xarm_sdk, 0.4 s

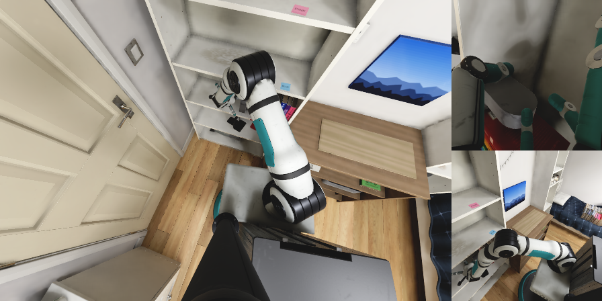R 693 273 96, 71 -14 -69, 38 -76 53, 66, tips 0 -41 146, 113 -37 129, 24 34 146, -24 34 146, -113 -37 129. Base. Camera -2 198 904, 36 5 -93, 16 -99 0
arm.set_servo_cartesian([692.7, 273.4, 96.4, 142.4, -29.0, 47.0])
arm.set_gripper_position(356)
arm.move_thumb(0.0, -40.8, 146.4)
arm.move_index(112.7, -36.6, 129.3)
arm.move_middle(23.9, 33.6, 146.1)
arm.move_ring(-24.0, 33.6, 146.0)
arm.move_little(-112.6, -36.7, 128.9)
base.move(0.0, 0.0, 0.0)

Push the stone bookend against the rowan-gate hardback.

arm.set_servo_cartesian([713.7, 303.2, 77.2, 134.2, -17.9, 62.1])
arm.set_gripper_position(355)
arm.move_thumb(0.0, -40.6, 146.4)
arm.move_index(112.6, -36.4, 129.4)
arm.move_middle(23.8, 33.5, 146.1)
arm.move_ring(-24.4, 33.7, 145.9)
arm.move_little(-112.7, -36.7, 128.8)
base.move(-0.1, -0.1, 0.0)
